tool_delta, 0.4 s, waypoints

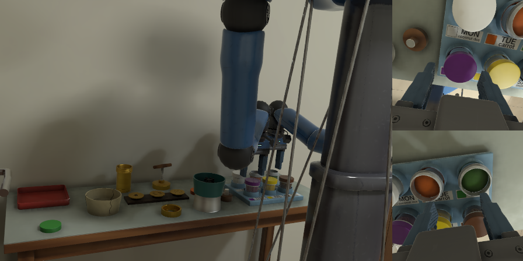R 325 389 1386, 0 100 0, 88 0 48, 66. L 235 385 1272, 0 100 1, 90 -1 43, 66. Base. Camera 488, 2 19 98, 100 -8 0

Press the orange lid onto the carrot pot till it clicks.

R515419500500500479500 L495414471501499500500 B500500500
